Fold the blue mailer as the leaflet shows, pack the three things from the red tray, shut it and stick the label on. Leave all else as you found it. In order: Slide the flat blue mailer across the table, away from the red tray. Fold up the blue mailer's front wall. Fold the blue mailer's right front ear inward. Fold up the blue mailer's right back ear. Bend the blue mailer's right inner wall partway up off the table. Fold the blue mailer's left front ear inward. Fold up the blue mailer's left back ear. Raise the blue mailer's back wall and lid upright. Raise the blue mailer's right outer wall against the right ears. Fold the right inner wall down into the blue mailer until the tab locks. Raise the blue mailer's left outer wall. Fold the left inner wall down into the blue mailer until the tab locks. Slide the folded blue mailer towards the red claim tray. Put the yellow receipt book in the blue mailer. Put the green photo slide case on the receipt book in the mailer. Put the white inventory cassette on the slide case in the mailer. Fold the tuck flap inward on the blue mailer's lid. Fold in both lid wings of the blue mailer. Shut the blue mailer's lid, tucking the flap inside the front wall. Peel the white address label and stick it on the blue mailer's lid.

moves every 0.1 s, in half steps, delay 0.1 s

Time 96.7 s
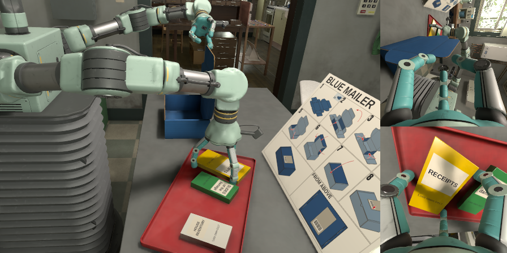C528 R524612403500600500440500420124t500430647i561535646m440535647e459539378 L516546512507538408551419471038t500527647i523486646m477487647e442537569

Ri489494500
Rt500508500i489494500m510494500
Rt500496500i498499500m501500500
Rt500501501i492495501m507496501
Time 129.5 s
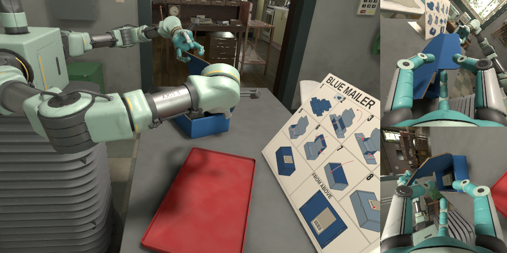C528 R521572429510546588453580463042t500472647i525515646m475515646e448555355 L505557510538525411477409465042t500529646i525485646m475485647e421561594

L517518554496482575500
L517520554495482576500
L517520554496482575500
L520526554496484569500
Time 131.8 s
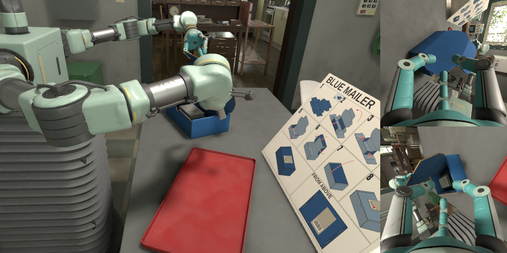C528 R520575432516557580438569463042t500472647i525515646m475515646e447551354 L513565530525546415551419471037t500527646i523487646m477487646e428551588

R480526534464548540500 L477462486501506476500t500501501i501499501m499499501
R482526535464548540500 L474474480501508470500
R482526535464548540500 L472480478500510466500i505497502m494497502
R482526535466548540500 L472484475501510465500
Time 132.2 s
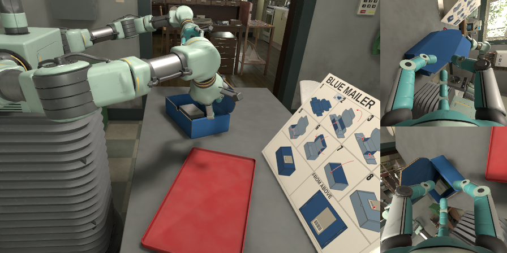C528 R517580437520576562416546471042t500472647i525515646m475515646e448541357 L509559528528543414539413469036t500527646i522487646m478487646e426549590

R483526534466548540500 L470484473501510465500
R483526534466546540500 L470484473501510465500
R483528534465546538500 L470484473501510465500
R485536535468542536500 L470484473500510463500
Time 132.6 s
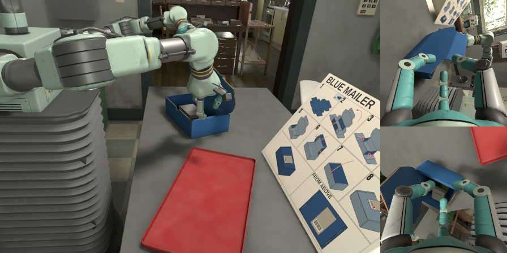C528 R515585442515590541403522488042t500472647i525515646m475515646e453532368 L505557524531538413519408467038t500527647i523487646m476487647e421552594

R486550537473536530500 L472484475500510463500
R490562533482522519500 L472484475501510465500e483514511
R495572525 L472484472503510463500e490508507
R499572516497504503500 L472482472503510463500
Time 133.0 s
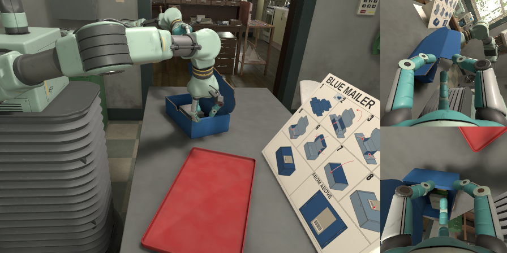C528 R513594448507596526400506505042t500472647i525515646m475515646e458529382 L501554520533531411498406466038t500527647i523487646m476487647e418555596

R500566508t500504500i497498500m503498500 L472484472503510466500
R500542503t500505500i496498500m504498500 L480486480501506476500
R499520501t500505500i496498500m504498500
Rt500505500i496497500m504498500
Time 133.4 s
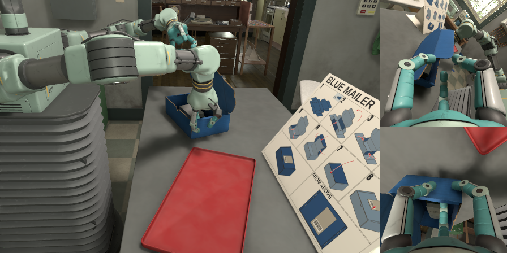C528 R513604449506597525400505506035t500475647i522513647m478513646e460535385 L497552516534527410480408465038t500527647i523487646m476487647e416556598

Rt500505500i496497500m504498500
Rt500505500i496497500m504497500
Rt500505500i496498500m504497500 L497498497
Rt500505500i496498500m504497500
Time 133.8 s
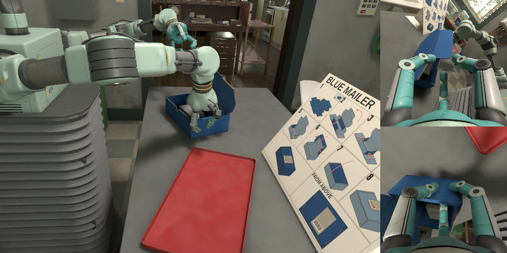C528 R513604450506597525400505506024t500481647i518510647m482510647e461536385 L497552516534526410479408466038t500527647i523487646m476487647e415557598

Rt500505500i496498500m504498500
Rt500505500i496498500m504498500
Rt500506500i496498500m505498500
Rt500506500i495497500m500500499
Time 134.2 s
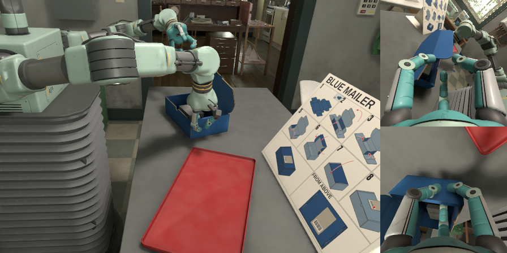C528 R513604450506597525400505506015t500486647i514508647m485509647e461536385 L497552516534526410479408466038t500527647i523487646m476487647e415557598

Rt500507499m500500499
Rt500508499i495497500
Ri495497500
Ri495497500
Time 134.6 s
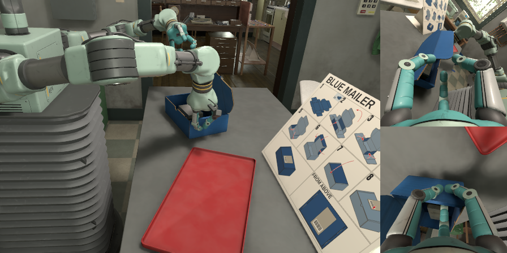C528 R513604450506597525400505506010t500491648i509505647m484512647e460535385 L497552516534526410479408466038t500527647i523487646m476487647e415557598

Rt500504498i498499499m502496499
Rt500512493i488493492m513490493
Rt500521487i478488483m523484485
Rt500525483i473484476m529480478
Rt500522486i476486480m525482482
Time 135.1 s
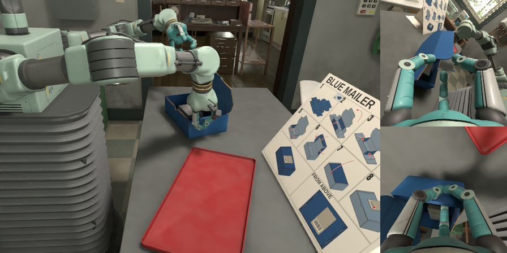C528 R513604450506597525400505506005t500494647i506504646m485511647e461536385 L497552516534526410479408466038t500527647i523487646m476487647e415557598

Rt500517490i481489486m520486487
R494498497
R480498494500508500500
R465498490500516500500
R452498489500524500500
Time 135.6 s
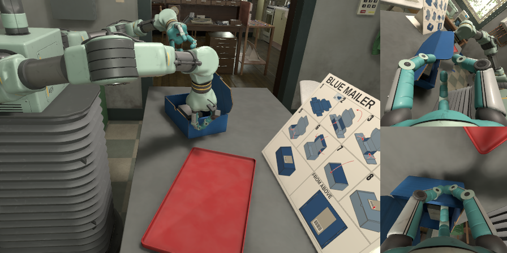C528 R512604449507597525400505507005t500494647i506503646m486511647e460535384 L497552516534526410479408466038t500527647i523487646m476487647e415557598

R445498488500526500500
R443498489501528501500
R445498490501528501500
R446498492501528501500
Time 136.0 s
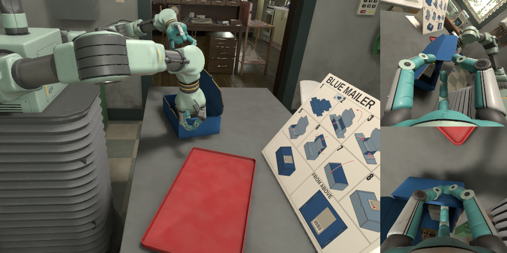C528 R504604448510597523403505522005t500494647i506503646m486511647e457533378 L497552516534526410479408466038t500527647i523487646m476487647e415557598

R446498492500526500500
R445498493500526500500m520485487e487482482
R446498495501524499500
R462506496500518500500
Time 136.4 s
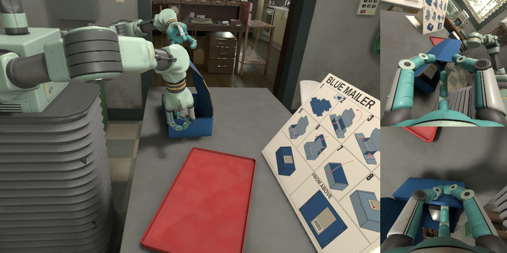C528 R496604447514597522407505536004t500494647i506503646m486511647e455530374 L497552516534526410479408466038t500527647i523487646m476487647e415557598

R477512497
R491512497501504501500
Rt500520487i478488483m522484484
R497512497t500522486i476487481m525483483
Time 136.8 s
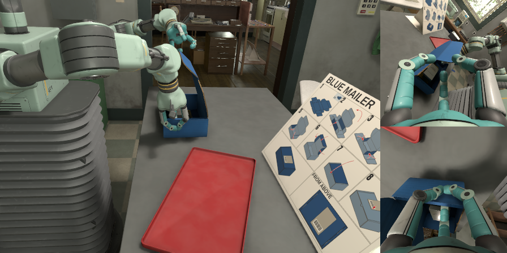C528 R492605447516596521409506542004t500494647i506503646m486511646e454529373 L497552516534526410479408466038t500527647i523487646m476487647e415556598

Rt500524484i474486478m527481480
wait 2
Rm527482480 L487508473499496499500
L478518451499494499500
L478520431500494500500
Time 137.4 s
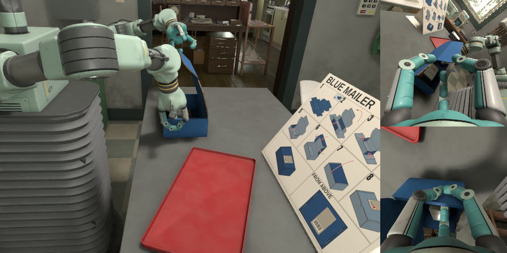C528 R492605447516596522409505542004t500495647i506503646m486511646e454529372 L497552516535526410479408466038t500527647i523487646m476487647e415557598

L485514427500494500500
L495506425
L502502429t500495500i497502500m504502500
L502498449i496502500
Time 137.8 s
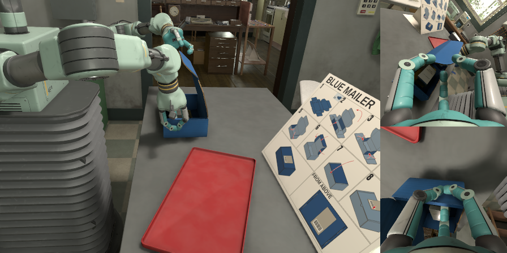C528 R492605447516596522409505542004t500495647i506503646m486511646e454529372 L494555505538526411480408465038t500527647i523487646m476487647e417557597

Lt500495500i496502500m504502500
Lt500495500i496502500m504502500
Lt500495500i496502500m504502500
Lt500495500i496502500m504503500
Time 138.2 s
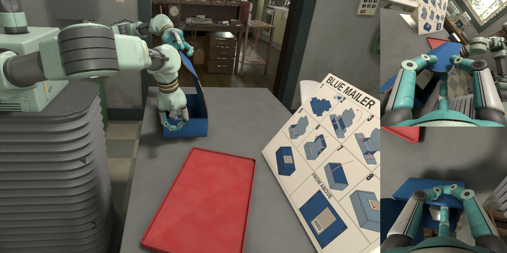C528 R492605447516596522409505542004t500495647i506502646m486511646e454529373 L495556499538526411481408465028t500521647i519489646m481489647e420556595

Lt500495500i496503500m504503500
Lt500495500i496503500m504503500
Lt500495500i496503500m505502500
Lt500495500i496502500m505502500
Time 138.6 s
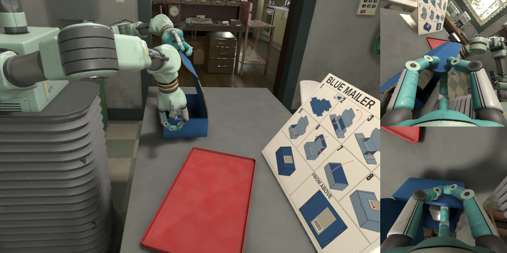C528 R492605447516596522409505542004t500495647i506503646m486511646e454529373 L495556499538526411480408465017t500515647i515492647m485492647e420556595

Lt500495500i496502500m505502500
Lt500495500i495502500m505503500
Lt500494500i495503500m505503500
Li495503500m500501499
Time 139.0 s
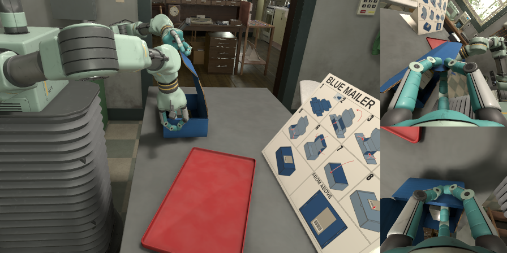C528 R492605447516596522409505542004t500495647i506503646m486511646e454529373 L495556499538526411480408465006t500510647i510494647m490494647e420556595

Lt500495499i497502500
Lt500490494i489506493m513508492
Lt500482488i479512484m525514484
L500498497t500479486i476514480m528516480
